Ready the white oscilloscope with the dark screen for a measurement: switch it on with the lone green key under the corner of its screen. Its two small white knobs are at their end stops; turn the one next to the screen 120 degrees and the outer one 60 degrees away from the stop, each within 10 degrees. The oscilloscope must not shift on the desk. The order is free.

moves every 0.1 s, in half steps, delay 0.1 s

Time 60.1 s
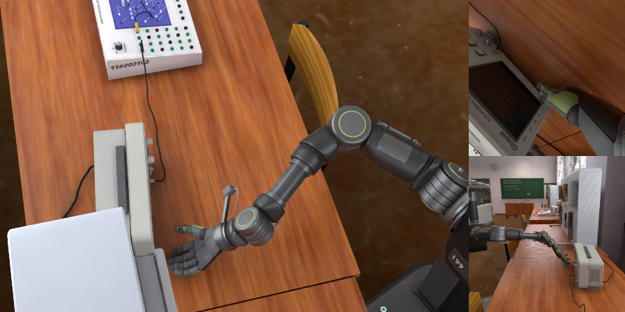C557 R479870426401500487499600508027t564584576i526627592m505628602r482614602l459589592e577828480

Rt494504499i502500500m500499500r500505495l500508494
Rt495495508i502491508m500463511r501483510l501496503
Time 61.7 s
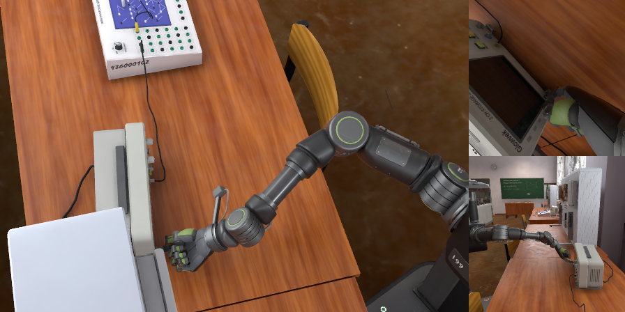C557 R474872426401500486499600509000t533571587i530604607m506546563r488544558l474542554e575827476

Ri500499501
hold
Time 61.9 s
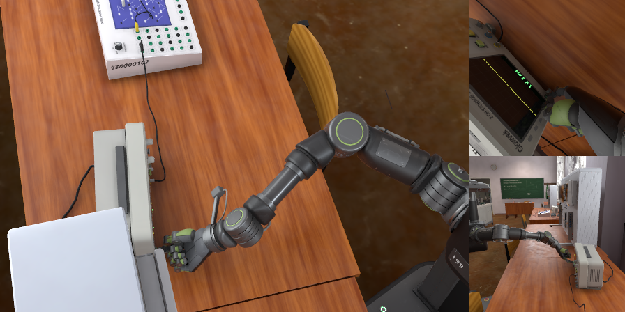C557 R473872426401501486499600508000t533571587i530605607m506546563r488544558l474542554e575827475

hold
R513498501
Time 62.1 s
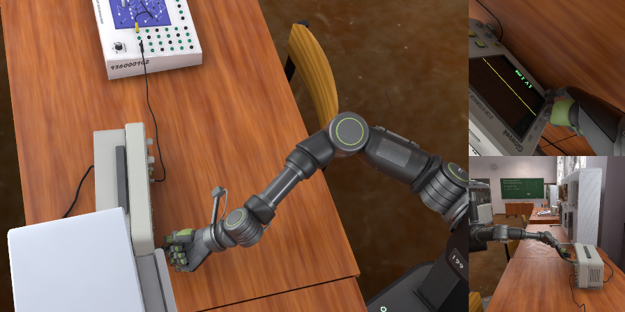C557 R474872426401501486499600508000t533571587i530604607m506546563r488544558l474542554e575827475

R526498504
R544494509
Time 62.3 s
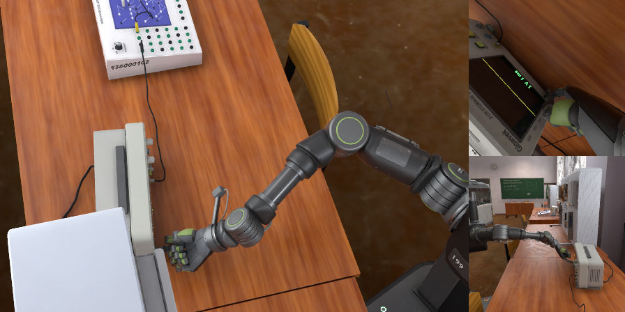C557 R475872426401501486499600509000t533571587i530604607m506546563r488544558l474542554e575827476

R559486515
R571468527
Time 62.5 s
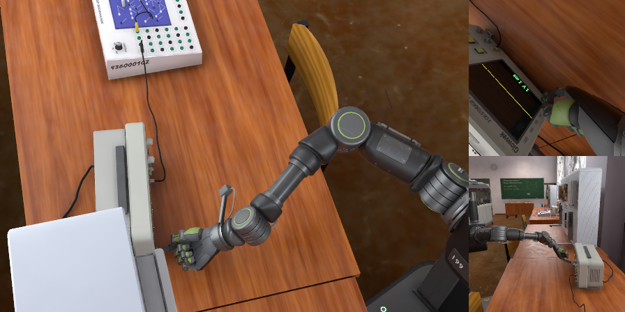C557 R479871427401500486499600508000t533571587i530604608m506546563r488544558l474542554e577828479

R575452539i500501500
R567442547
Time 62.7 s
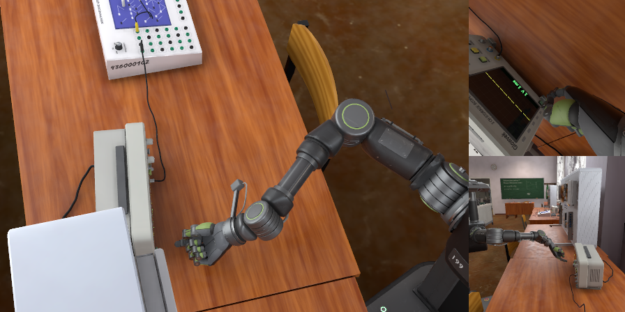C557 R486868430401500486499600508000t533571587i530604608m506546563r488544558l474542554e580830485

R554442546
R537452537
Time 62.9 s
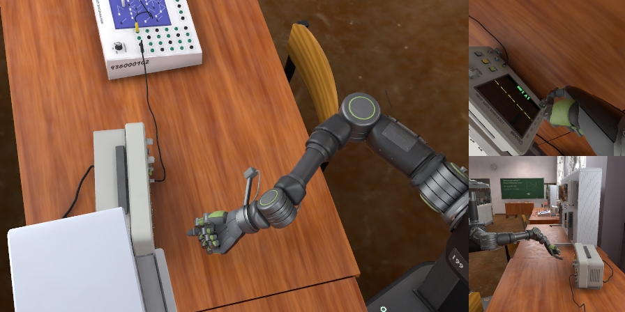C557 R492862435401500486499600508000t533571587i530605607m506546563r488544558l474542554e585835493

R524464525
R512478513
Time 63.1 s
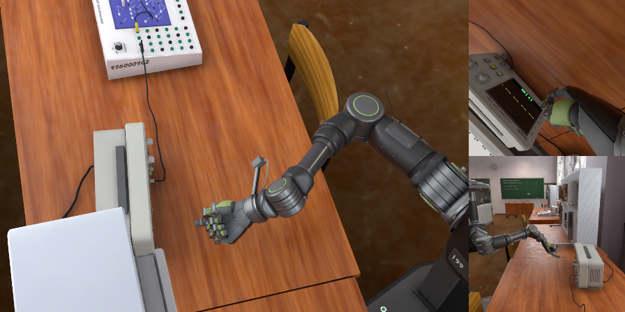C557 R495858438401500486499600508000t533571587i530605607m506546563r488544558l474542554e588840497

hold
hold
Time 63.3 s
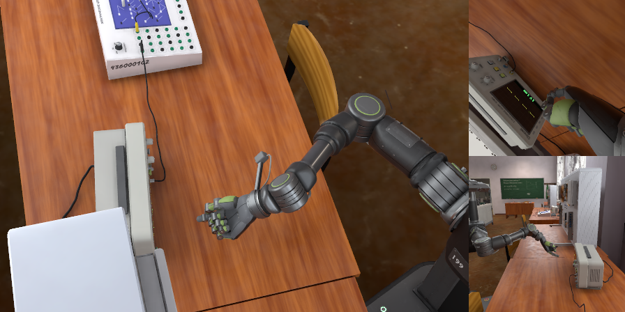C557 R496857439401500486499600508000t533571587i530605607m506546563r488544558l474542554e589842498

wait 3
R501500498
hold
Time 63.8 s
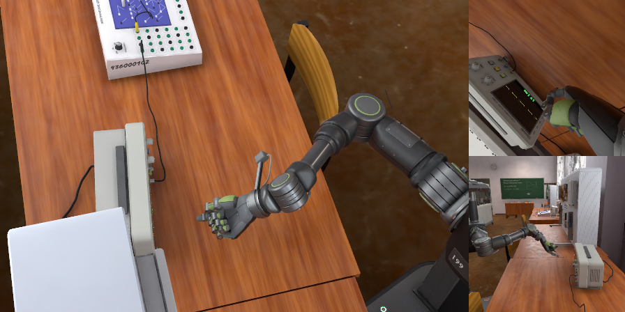C557 R496856439401500486499600508000t533571587i530605607m506546563r488544558l474542554e589842498

hold
R501498498
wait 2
Rt500499502
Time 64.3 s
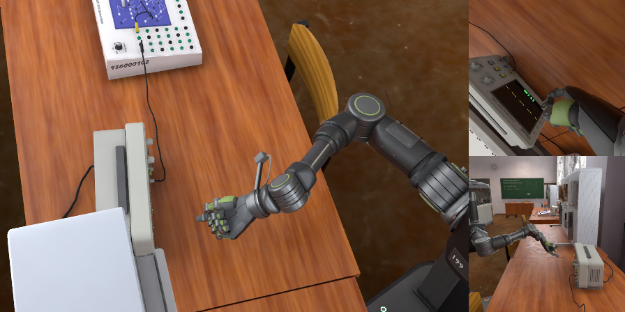C557 R496857439401500486499600508000t533571587i530605607m506546563r488544558l474542554e589841498

Rt499487512i499499500m499498510r500498504l500500501
Rt494465524i497497502m499508535r500495523l500497512
Rt488443524i496497502m500531548r499514547l499507532
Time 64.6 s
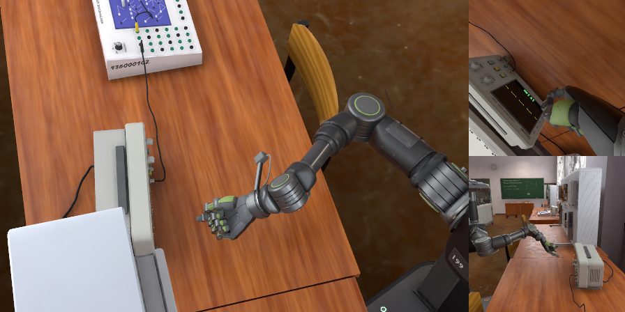C557 R496857439401500486499600508000t533568591i530604608m506545565r488543559l474542554e589841498

Rt487446515i496497502m501554539r499550548l497534540
Rt488459503m501547517r500557528l496556524
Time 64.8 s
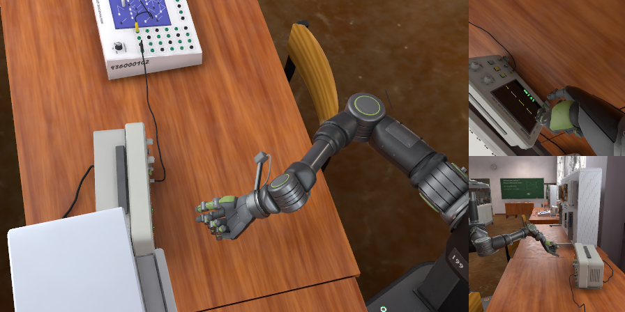C557 R496857439401500486499600508022t528540610i527603609m505553598r488539584l473539569e589841498

Rt493477498m501528502r502540505l499544506
Rm500511498r502520496
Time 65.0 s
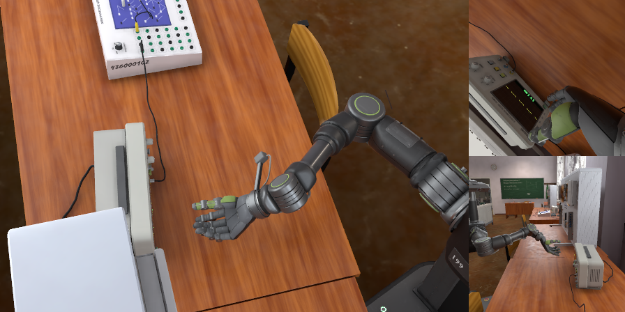C557 R496857439401500486499600508071t520509615i525601609m506591616r487581614l471572597e589841498

Rl501509496
Rl500506497
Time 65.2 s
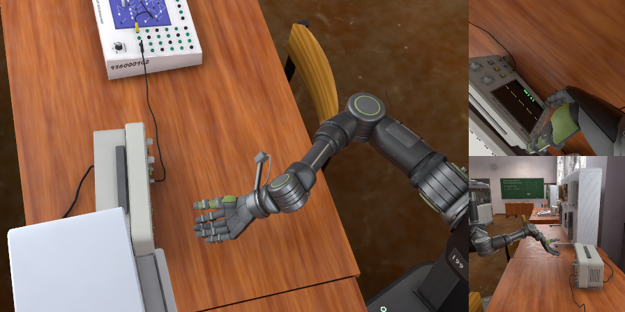C557 R496857439401500486499600508084t517500614i525601610m506600615r489596612l471592594e589841498

Rm500501500
hold
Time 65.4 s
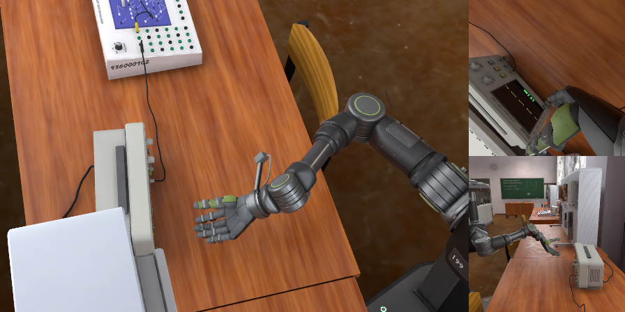C557 R496857439401500486499600508084t517498613i525601610m506602614r489601610l471596592e589841498

hold
hold
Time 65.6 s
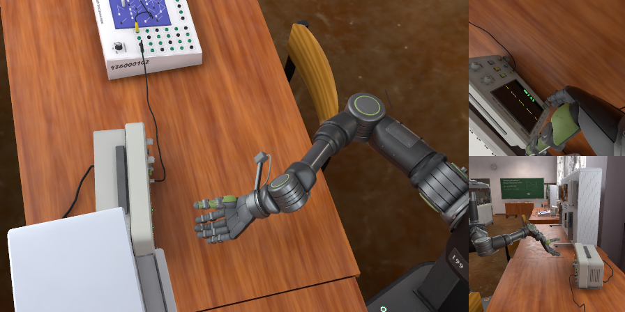C557 R496857439401500486499600508084t517498613i525601610m506602614r489601610l471597591e589841498

hold
hold
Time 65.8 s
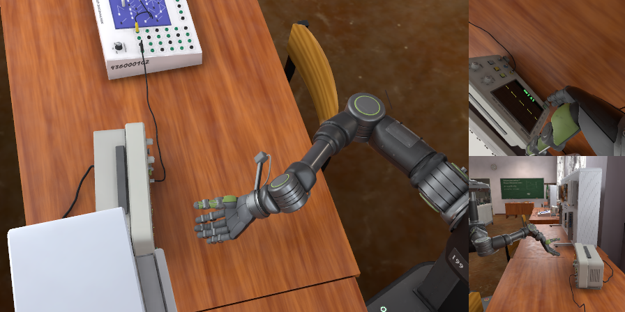C557 R496857439401500486499600508084t517498613i525601610m506603614r489601610l471597591e589841498

hold
hold
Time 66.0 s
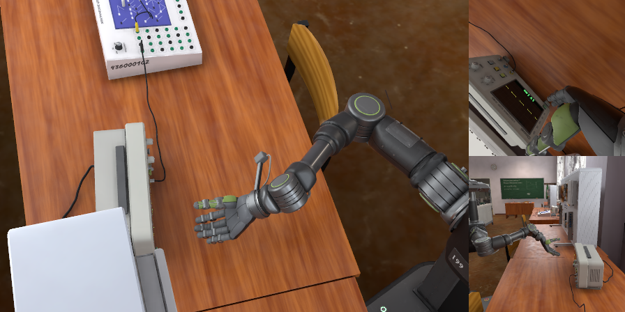C557 R496857439401500486499600508084t516498613i525601610m506602614r489601610l471597591e589841498

hold
hold
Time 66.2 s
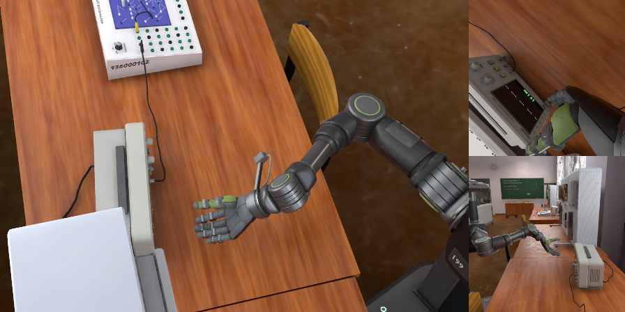C557 R496857439401500486499600508084t516498613i525601610m506602614r489601610l471597591e589841498

done
